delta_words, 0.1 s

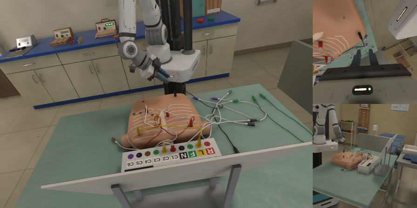R -9 418 719, 64 75 12, 17 -30 94, 24. Base. Camera 1374, -9 62 78, 99 14 0

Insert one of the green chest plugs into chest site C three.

R right 33 up 4 away 1 tipaway 12 cw 10 tipleft 1 B500500500
